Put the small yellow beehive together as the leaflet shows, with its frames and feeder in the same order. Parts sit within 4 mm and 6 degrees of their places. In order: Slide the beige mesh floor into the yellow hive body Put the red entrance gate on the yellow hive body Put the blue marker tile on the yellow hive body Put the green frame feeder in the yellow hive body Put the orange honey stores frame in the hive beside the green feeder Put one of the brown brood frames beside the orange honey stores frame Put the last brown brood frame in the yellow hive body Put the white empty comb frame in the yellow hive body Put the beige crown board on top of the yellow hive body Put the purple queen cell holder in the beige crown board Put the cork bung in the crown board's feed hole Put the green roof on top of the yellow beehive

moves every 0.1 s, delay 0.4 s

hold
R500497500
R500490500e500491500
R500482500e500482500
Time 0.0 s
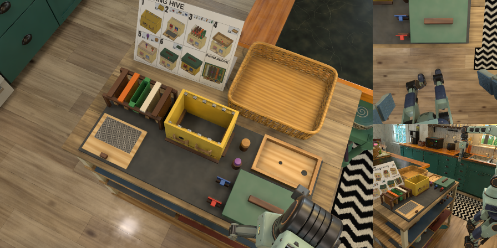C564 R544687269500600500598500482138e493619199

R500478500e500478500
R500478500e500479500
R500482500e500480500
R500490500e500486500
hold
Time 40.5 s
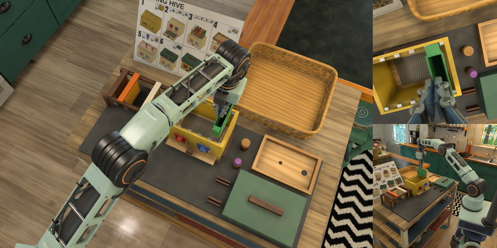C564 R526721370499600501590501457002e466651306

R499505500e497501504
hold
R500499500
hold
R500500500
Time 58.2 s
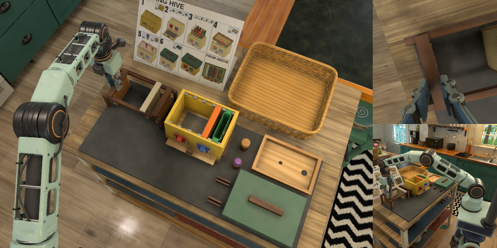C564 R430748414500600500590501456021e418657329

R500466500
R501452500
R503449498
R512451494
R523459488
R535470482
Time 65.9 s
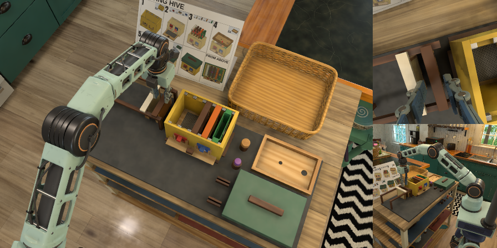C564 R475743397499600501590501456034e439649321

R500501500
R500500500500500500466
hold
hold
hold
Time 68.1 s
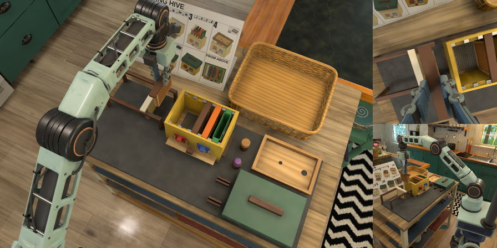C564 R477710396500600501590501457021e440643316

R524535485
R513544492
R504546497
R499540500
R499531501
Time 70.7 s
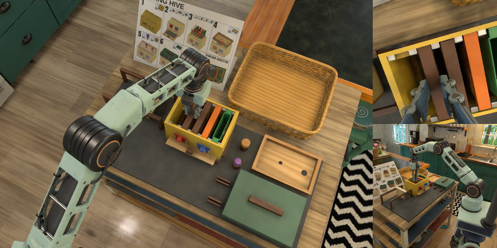C564 R503739380500600501590501456021e452646313

hold
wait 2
R498485501
R494472503500500500504
R483469511
R471476518500500500509
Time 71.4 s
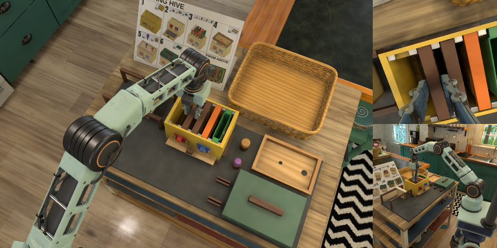C564 R503739380500600501590501456026e452646313

R463486523
R460495524500500500505
R459503525
R461507525500500500503
R464513523
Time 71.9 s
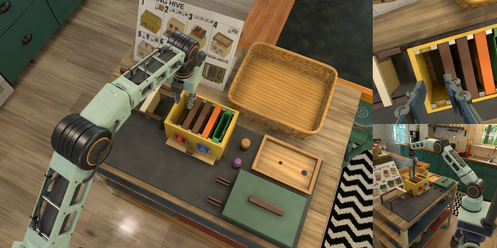C564 R496727385500600501590501457035e447643313

R468517520
R475518515500500501500
R482516511
R488512507
R492506505500500500503
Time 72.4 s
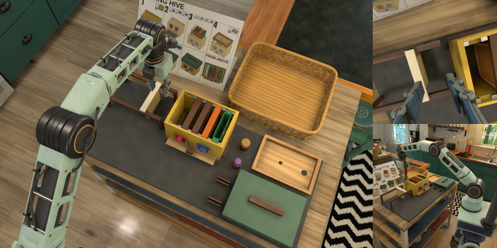C564 R473730399500600501590500456043e438645319

R497503502
hold
hold
hold
hold
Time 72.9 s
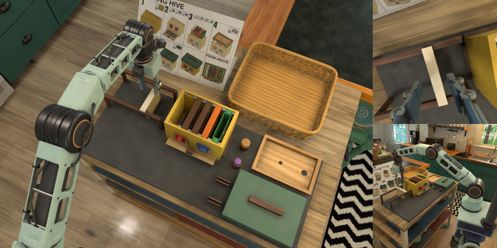C564 R465737403499600500590501456046e434650323

hold
R499511498501500500488
R498521497
R498523498
R499519499
R500513499
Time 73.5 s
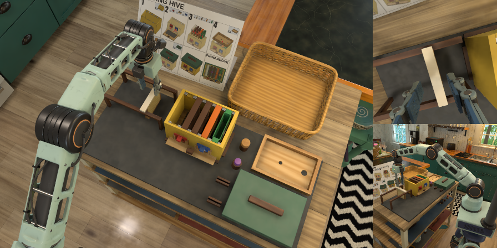C564 R465737403499600501590501456046e434650323

R500508500
hold
hold
R500500500500500500466
hold
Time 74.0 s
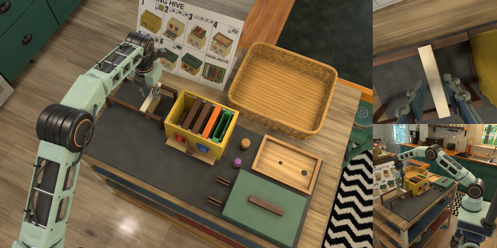C564 R464747403499600501590501456034e434651324

hold
hold
hold
hold
hold
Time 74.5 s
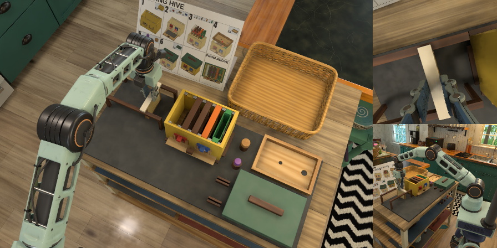C564 R464748403499600501590501456021e434652324

hold
R500483500
R500465500
R500452500
R501449500
R501446500
R502447499
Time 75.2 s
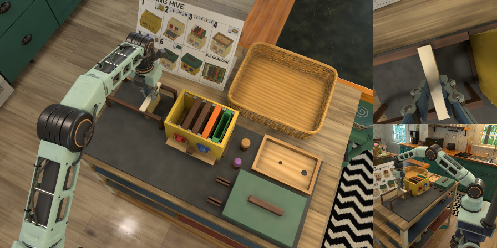C564 R464747402499600501590501456021e434651324

R509450495
R518457489
R531472481
R541488475
R546499472
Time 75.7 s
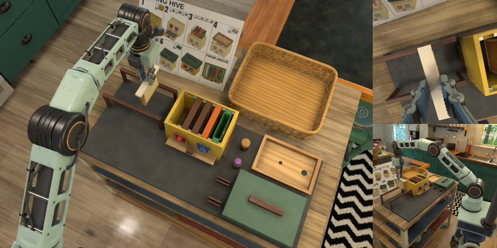C564 R465717402500600502590501457021e434645320

R545505473499500500500
R537519477
R527534483
R515544491e502503501
R505547497
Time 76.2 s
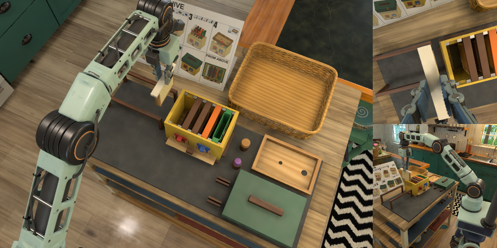C564 R482705391499600501590501457021e442641314

R499542501
R499533500
R500522499
R500513500
hold
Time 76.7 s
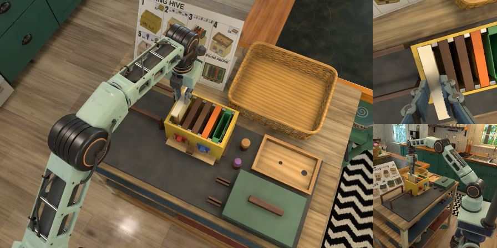C564 R495723384499600501590501457021e446642312

R500501500
hold
hold
R500500500
R500502500
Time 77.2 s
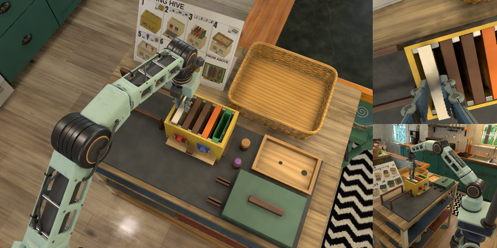C564 R495734384499600501590501457021e447644314

R500504500
R500505500
R500505500
R500505500
R500505500
R500504501
R499504500
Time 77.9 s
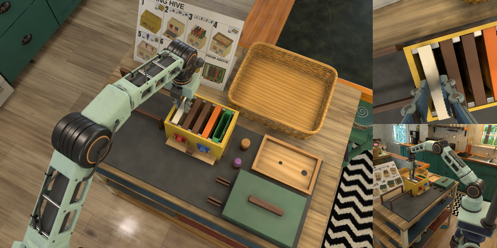C564 R495736384499600501590501457021e447644314

R500505500
R500505500
R500503500
hold
hold
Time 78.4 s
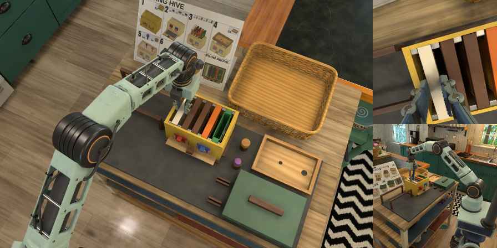C564 R495738384500600501590501457021e447645314

R500501500500500500514
R500501500500500500504
hold
hold
hold
hold
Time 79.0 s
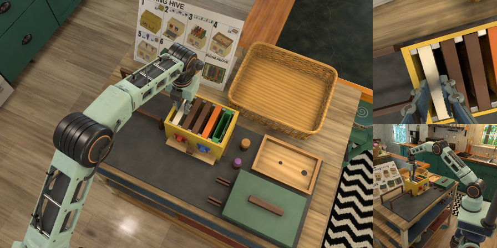C564 R495739384499600501590501457021e447645315

R499490500
R499481500
R499476501
R501482500
R502489500
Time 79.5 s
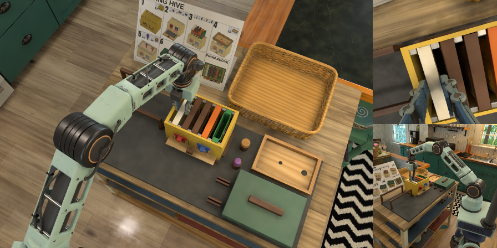C564 R495739384499600501590501457024e447645315

R501494500
R500497500
hold
R500500500
hold
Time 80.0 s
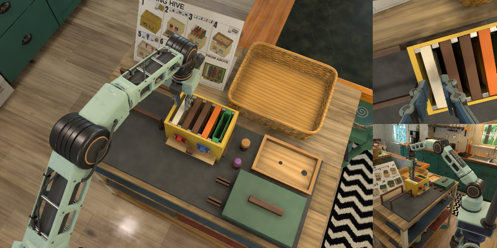C564 R495730384499600501590501457025e446643313

hold
hold
hold
B499497500
B497491500
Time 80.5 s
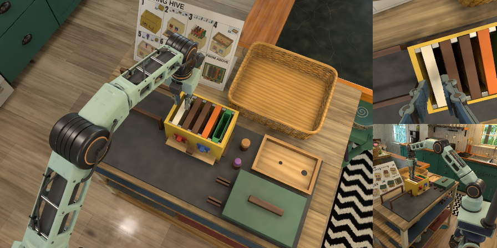C564 R495729384499600501590501457025e446643313

B496484500
B494478500
B493473500
B492470499
B491468499
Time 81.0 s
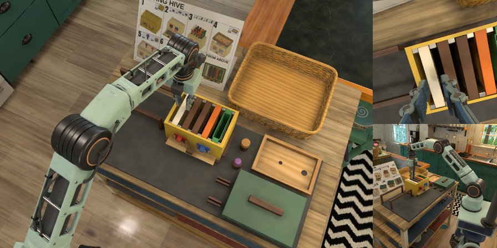C564 R497729383500600501590501457025e448643312

B490466500
B491466500
B491468499
B492470499
B493474500
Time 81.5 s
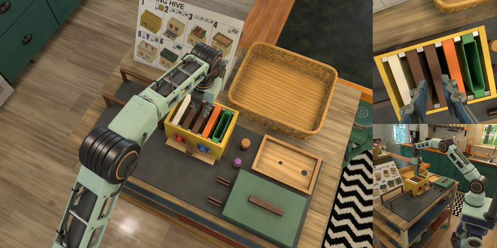C564 R512729376499600501590501456025e462643306

B494479500
B496484500
B498491500
hold
hold
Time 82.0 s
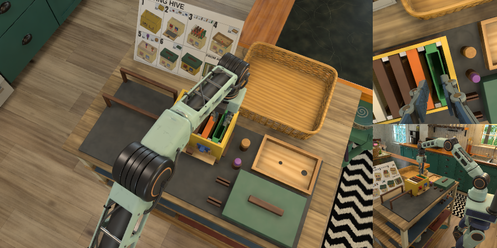C564 R527729369499600501590501456025e478643298

hold
hold
R503501499500500500503
R515503495
R529505490500500500503
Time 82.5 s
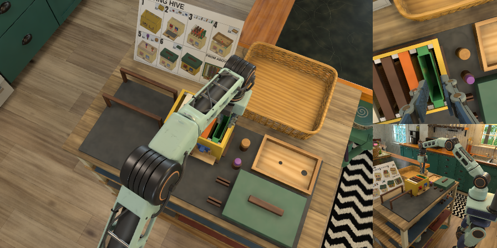C564 R531729367499600501590501456025e483643296

R540508485
R544512484
R541522486
R534532488500500500503
R529535490
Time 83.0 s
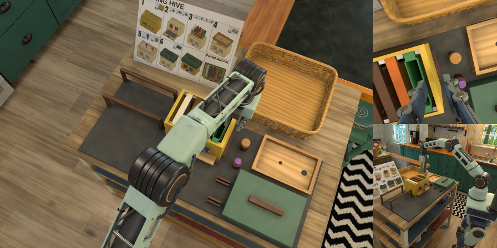C564 R540731364499600501590501456029e486645296

R527534490
R523530492
R517523494
R511515496
R507509498
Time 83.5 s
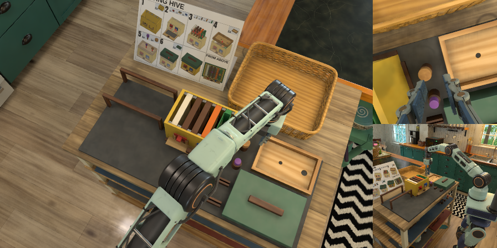C564 R560745357499600500590501456032e499657295

hold
R501501500
hold
hold
R500513500500499500489
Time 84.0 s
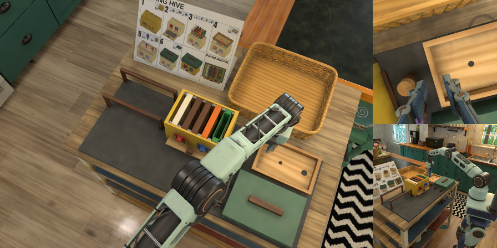C564 R567755354499600501590501456032e505666295

R499525500
R499528500
R500524500
R500517500
R500511500
R500504500
